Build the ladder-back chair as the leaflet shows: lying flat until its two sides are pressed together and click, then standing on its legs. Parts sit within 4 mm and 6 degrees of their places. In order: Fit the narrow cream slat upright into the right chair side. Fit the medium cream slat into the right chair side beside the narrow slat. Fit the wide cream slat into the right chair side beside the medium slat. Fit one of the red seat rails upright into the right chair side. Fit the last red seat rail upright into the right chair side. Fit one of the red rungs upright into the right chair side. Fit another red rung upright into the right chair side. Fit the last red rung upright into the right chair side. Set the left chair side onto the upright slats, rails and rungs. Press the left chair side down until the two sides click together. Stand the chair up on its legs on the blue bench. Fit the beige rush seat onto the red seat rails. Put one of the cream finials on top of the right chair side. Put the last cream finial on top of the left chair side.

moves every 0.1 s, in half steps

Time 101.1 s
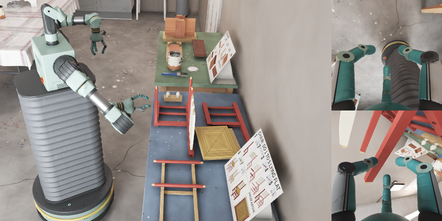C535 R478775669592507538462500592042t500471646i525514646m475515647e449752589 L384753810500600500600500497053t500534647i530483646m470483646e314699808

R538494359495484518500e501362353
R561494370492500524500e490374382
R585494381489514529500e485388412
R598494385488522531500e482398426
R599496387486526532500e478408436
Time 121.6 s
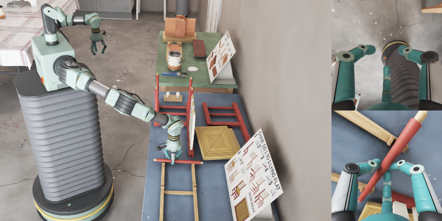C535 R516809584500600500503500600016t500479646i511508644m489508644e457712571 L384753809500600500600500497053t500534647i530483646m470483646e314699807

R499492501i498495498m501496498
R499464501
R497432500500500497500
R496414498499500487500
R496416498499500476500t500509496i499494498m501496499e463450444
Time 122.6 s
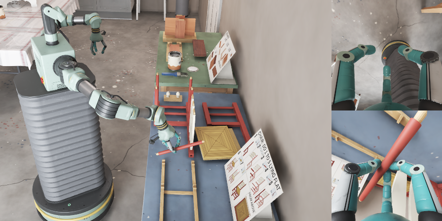C535 R517787584545589498503501600016t500479646i511508644m488508643e440702551 L384753809500600500600500497053t500534647i530483646m470483646e314699808

R499462501500500434500i500494499m500495499
R500464503500500436500
R501466504500498436500
R497468520502496438500
R488474539502490438500
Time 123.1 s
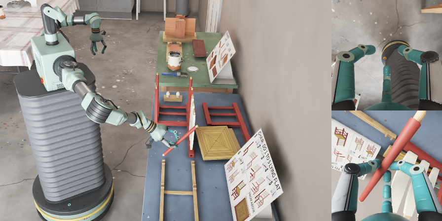C535 R518780585581559498503500600017t500479646i511508644m488508643e431704545 L384753809500600500600500497053t500534647i530483646m470483646e314699808

R478480576506482439500
R468488608509474442500
R460496632510470446500
R454500643510468446500
R450502644508468451500t500510496i500493499m499495500
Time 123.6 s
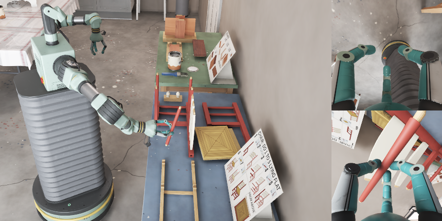C535 R512778611596520518482499598017t500479646i512508644m488508643e442711554 L384753810499600500600501497053t500534647i530483646m470483646e314699808

R443502640508468456500
R432500631507472466500e543574575
R418500622505478476500e534570570
R406498616503482486500e527564566
R398498613502484496500e517564561
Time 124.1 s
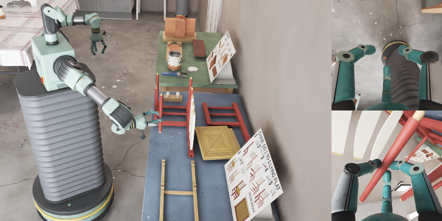C535 R495778640593500536464501593017t500479646i512508644m488508644e451728569 L384753810500600500600500497053t500534647i530483646m470483646e314699808

R398498611501486499500e514566567
R402498612500490500500e511574575
R422498621500500500500i501494499m498495500e507588598
R448498634500514500500e498604623
R474498646501526499500e485614650
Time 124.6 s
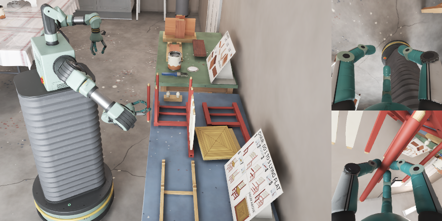C535 R479778668593500536464500593017t500479646i512508644m488508644e454745587 L384753810500600500600500497053t500534647i530483646m470483646e314699808

R490498653501534499500e467614669
R506500643500536500500e462594669
R522504625499536499500e463564656
R548512595499530499500
R573518563497524497500
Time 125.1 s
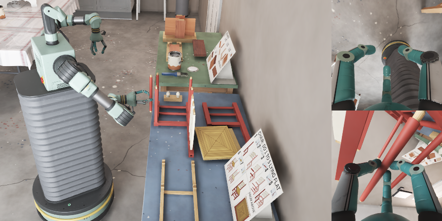C535 R484780696599498511489501599017t500479646i512508644m488508644e447764622 L384753810500600500600500497053t500534647i530483646m470483646e314699808

R573516533500516497500
R545510512499508499500
hold
hold
hold
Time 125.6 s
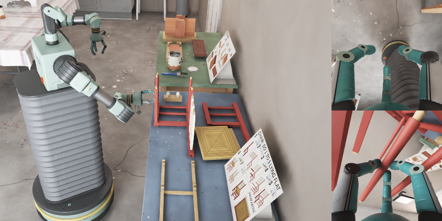C535 R492782698600497505495502600017t500479646i512508644m488508644e447763629 L384753810500600500600500497053t500534647i530483646m470483646e314699807

hold
hold
R502498496
hold
R500498494
hold
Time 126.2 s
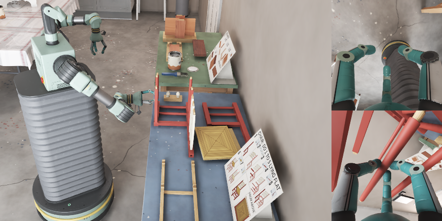C535 R492782698600497506494502600017t500479646i512508644m488508644e448763629 L384753810500600500600500497053t500534647i530483646m470483646e314699807

hold
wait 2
R500502497503502500500
R500504497504502502500
R499508499506500500500
R499508499506500500500
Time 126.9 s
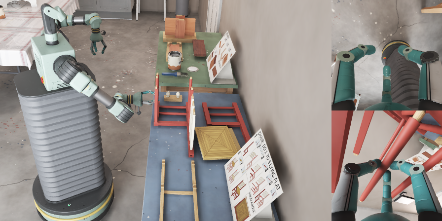C535 R492783698600498505495500600017t500479646i512508644m488508644e447764629 L384753810500600500600500497053t500534647i530483646m470483646e314699807

R497508497503500500500
R500508497
R500508497
R500510497
R499510499
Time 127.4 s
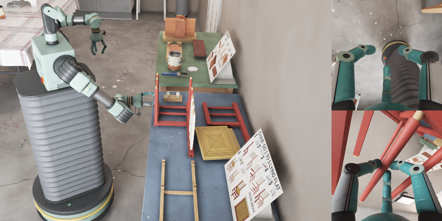C535 R492785698600497505495499600017t500479646i512508644m488508644e446765629 L384753810500600500600500497053t500534647i530483646m470483646e314699807

R499510499
R499510499
R497510497
hold
hold
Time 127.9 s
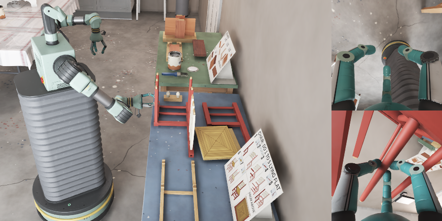C535 R492788698600497505495499600017t500479646i512508644m488508644e445765630 L384753810500600500600500497053t500534647i530483646m470483646e314699807

hold
R500502497t500507497i500496499m499497499
Rt500502499i500499500m500499500
Rt500499500i501500500m499500500
Rt500498500i503501500m498501500
Rt500497500i504502500m497502500
Rt500496499i506503500m495503500
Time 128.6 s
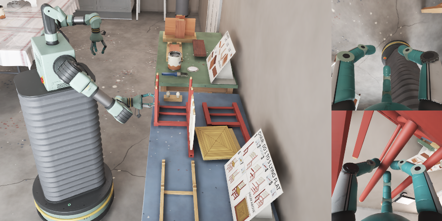C535 R492788698600498505495499600023t500476647i514510644m485510645e445765630 L384753810500600500600500497053t500534647i530483646m470483646e314699808

Rt500493500i510505502m491505502
Rt500496500i510504502m491504502
hold
Ri504502501m496502501
R494496497e503496506 L496496501
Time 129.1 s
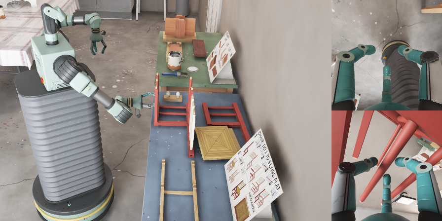C535 R492788698600498505495499600041t500471647i524514646m476514647e445765630 L384753810500600500600500497053t500534647i530483646m470483646e314699808

R470498495e491506503 L487492515500496500500
R448498492500498500500t500498500i503501500m497501500e482518495 L477490533503492500500
R436498476500494503500i503501500e481520471 L471488545503490500500
R443492452500484503500t500498500e500506439 L466488549503490500500
R463486409498470504500e537466382 L468486547500490500500
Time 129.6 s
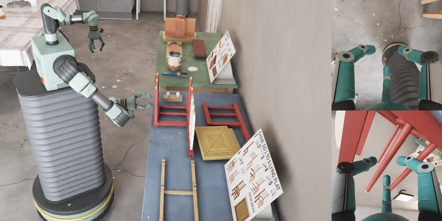C535 R481788693599499511489499599047t500469647i527515646m473515647e443768625 L379752818500600501600500503053t500534647i530483646m470483646e310698807

R481482372497456506500 L469486546503490500500
R494478348496446510500 L469486546503490500500
R497476343495446513500e563352319 L468486547503490500500
R504474344492458518500e540344336 L466486549503490500500
R514472352491478525500e514352352 L466488549503490500500
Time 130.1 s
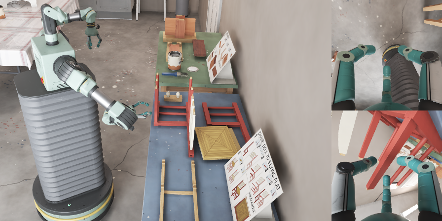C535 R479784663589509544455500589047t500469647i528516646m473516647e455744588 L373749829500600502599500510053t500534647i530483646m470483646e306698806

R532468359488504534500e492368372 L466488549503488500500
R544466367486524541500e479382391 L466488549501488501500
R553464373485538545500e470392404 L468486550501490501500
R554466380485542548500e463404417 L469488549503490500500
R545466402489544549500e469420438 L468488547503490500500
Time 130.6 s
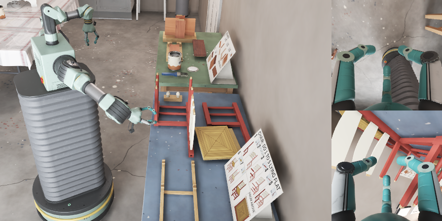C535 R489778633588542524475498597047t500469647i528516646m473516647e450717563 L366747841499600503598500519053t500534647i530483646m470483646e305697805

R533472430496542551500 L468488547503490500500
R518474467504540551500 L468486547503490500500
R510480490509540553500 L468486550503490500500
R506482503511540553500 L468486550503490500500
R506482506511540553500 L471488545501490501500
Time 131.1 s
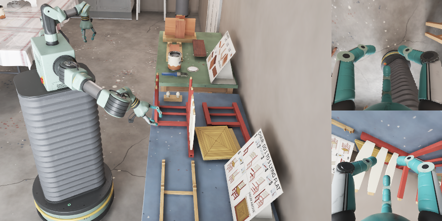C535 R493774627569573502508490599047t500469647i528516646m473516647e449707559 L359745852499600504596500526053t500534647i530483646m470483646e305697805

R503482506514542553500 L479490528
R503482506514542553500 L488494511
R503484506514542553500
R504484504514540553500
R504484504514540553500
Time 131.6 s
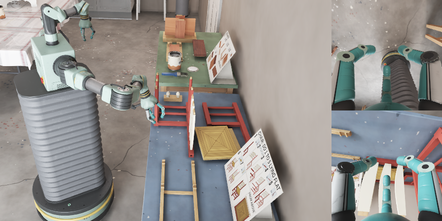C535 R493771628535594495543489590047t500469647i528516646m473516647e454700564 L357744855498600504596500528053t500534647i530483646m470483646e306697806

R504484504514540553500
R506484506514540553500
R504486504513536548500
R503488503509524533500
R500494500505512517500
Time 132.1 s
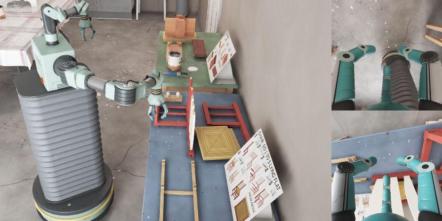C535 R493768630501600500566500575047t500469647i528516646m473516647e457697569 L357744855498600504596501528053t500534647i530483646m470483646e306697806

hold
R497498497
hold
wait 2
L501496499
hold
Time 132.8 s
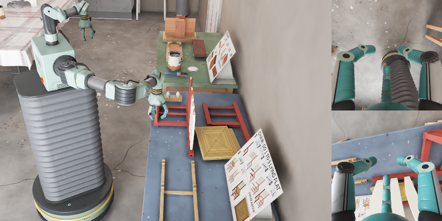C535 R493768630500600500567500574047t500469647i528516646m473516647e457697570 L357744855498600504596500528053t500534647i530483646m470483646e306697806

hold
L500496497
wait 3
B500501498
B501502494
B502505488
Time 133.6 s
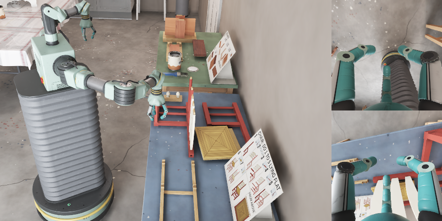C535 R492768629500600500568500574047t500469647i528516646m473516647e457697569 L359744855498600504596500527053t500534647i530483646m470483646e307696806

B504508482
B505510475
B506512469
L499498499 B507515463
B508517457
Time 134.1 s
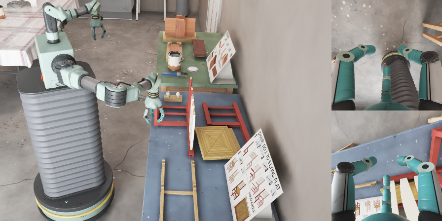C535 R488768620500600500575500566047t500469647i528516646m473516647e447697566 L380744860499600505599500517053t500534647i530483646m470483646e321696816

B509519452
B510521447
B511524442
B512525437
B513527432
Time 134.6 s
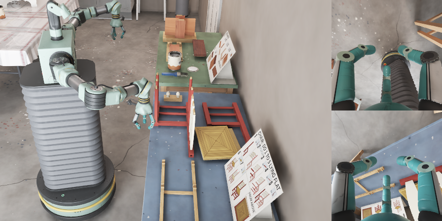C535 R475768606500600500587500549047t500469647i528516646m473516647e425697561 L419744862500600505600500496053t500534647i530483646m470483646e351696831

B515528428
B516530425
B516531422
B516532419
B517532416
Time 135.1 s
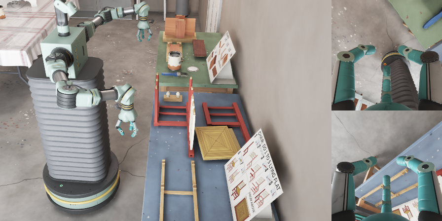C535 R455768591500600501597500523047t500469647i528516646m473516647e395697561 L472744853501600504595501468053t500534647i530483646m470483646e397696841

B518533414
B518534412
B518535412
B518535411
B518535411
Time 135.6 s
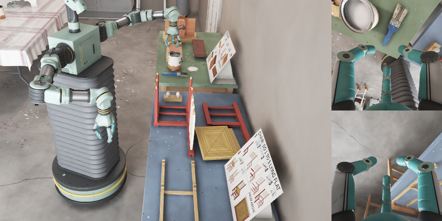C535 R427768581500600500600500491047t500469647i528516646m473516647e361697571 L526744824502600504580501440053t500534647i530483646m470483646e451696837

B518535411
B518535412
B518534413
B518533414
B517533416
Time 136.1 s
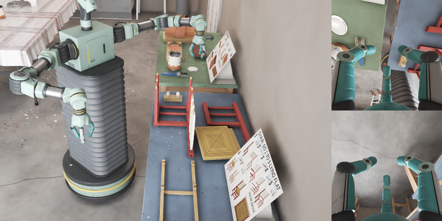C535 R398768580500600500592500460047t500469647i528516646m473516647e332697592 L569744781503600503557501418053t500534647i530483646m470483646e501696816

B517532419
B516531422
B515529425
B514528429
B513527433
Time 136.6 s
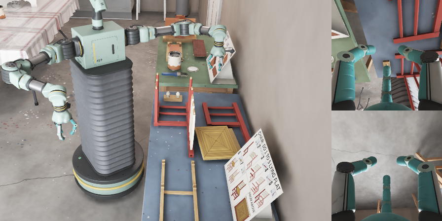C535 R374768587500600500578500437047t500469647i528516646m473516647e314697617 L592744734504600502533501406053t500534647i530483646m470483646e538696785

B512525437
B511523442
B511521447
B510519452
B508517458
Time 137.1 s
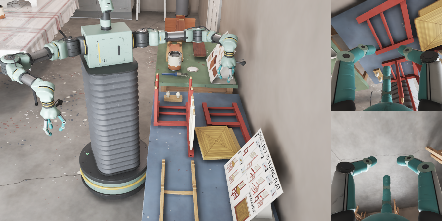C535 R359768596500600500564500423047t500469647i528516646m473516647e305697638 L601744697504600501514501401053t500534647i530483646m470483646e559696757

B506515464
B505512469
B505509475
B504507482
R497500500 B502505489
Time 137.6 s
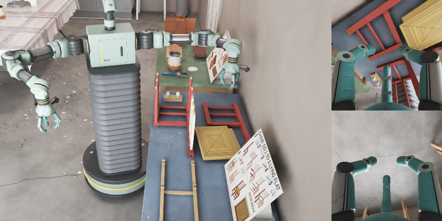C535 R352768601500600500556500417047t500469647i528516646m473516647e302697650 L603744679505600501505501400053t500534647i530483646m470483646e567696741

B501503494
hold
hold
hold
hold
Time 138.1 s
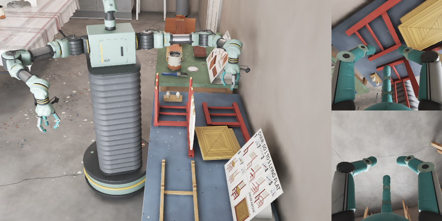C535 R351768602500600500556500417047t500469647i528516646m473516647e302697651 L603744678505600501504500400053t500534647i530483646m470483646e568696739

hold
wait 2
R499500501 L497500503
R499512501e503514497 L497510503e500514494
R499530501e503532497 L499528501e500532494
R497548503e503550497 L499546501e500550494
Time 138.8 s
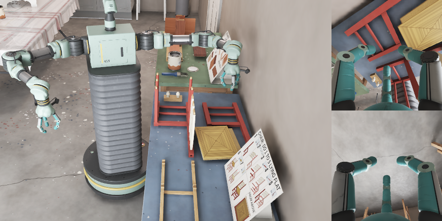C535 R351771601501600500556500417047t500469647i528516646m473516647e302699650 L603746678505600501504500400053t500534647i530483646m470483646e568699739

R499558501e503558497 L499558501e500558494
R499562501e503562497 L499562501e500558497
R499560501e503558497 L497558503e500556497
R499550501e503554497 L497548503e500554494
R499536501e501546499 L499534501e500548492
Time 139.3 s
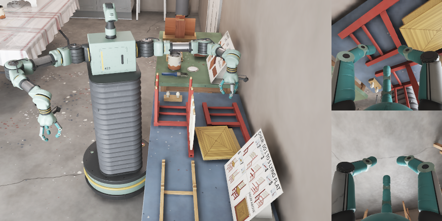C535 R351784601500600500556500417047t500469647i528516646m473516647e302712650 L603760678505600501504501400053t500534647i530483646m470483646e568711740

L499516501
hold
hold
hold
hold
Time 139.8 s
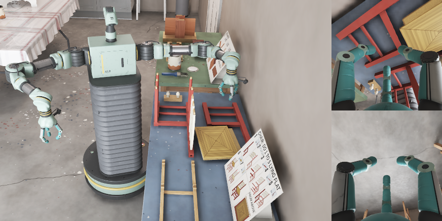C535 R352786601500600500556500417047t500469647i528516646m473516647e302715651 L603762678505600501504500400053t500534647i530483646m470483646e568715739

L500504503
L504532513
L509564524
L513586531500502500500
L515592533
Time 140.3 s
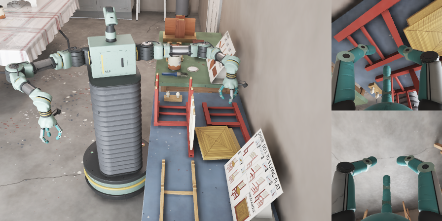C535 R352787601500600500556500417047t500469647i528516646m473516647e302715650 L604771681505600501504501400053t500534647i530483646m470483646e567717742

L515594533499502499500
L515594533
L515594533499502499500
L513588531
L508560523
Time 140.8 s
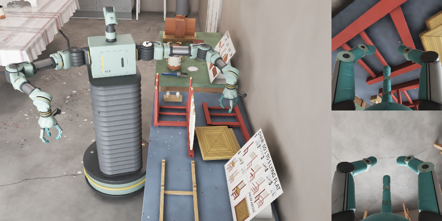C535 R352787601500600500556500417047t500469647i528516646m473516647e302715650 L608793687505600501502501400053t500535647i530483646m470483646e567721745

L504528513
hold
hold
hold
L499518501
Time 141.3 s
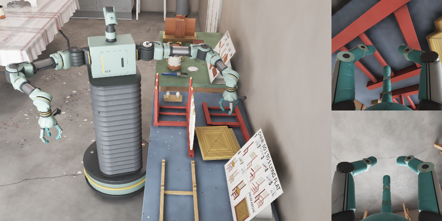C535 R352787601500600500556500417047t500469647i528516646m473516647e302715650 L609797689505600500502500400053t500535647i530483646m470483646e567721746

L499540501
L500556500
L500556500
L500552503
L500544508
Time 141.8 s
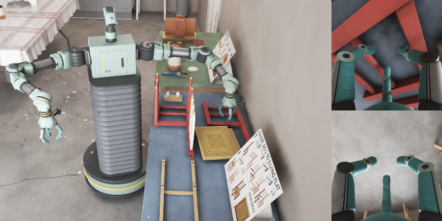C535 R352787601500600500556500417047t500469647i528516646m473516647e302715650 L609809689505600501502501400053t500535647i530483646m470483646e567724742

L500526517
L498510524
L496500531
L496496531
L496490531m499497501
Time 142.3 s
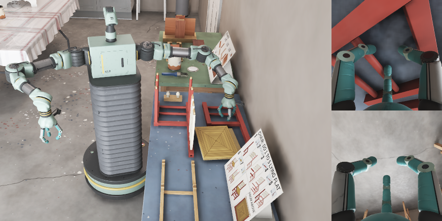C535 R351787601500600500556500417047t500469647i528516646m473516647e302715651 L609811694505600500502500400052t500535647i530484646m471486646e567724745

L498482527i500498501m499495501
L498464516
L497450503i500497501m499495501
L496446484m499495501
L497450467i500500499m500499500
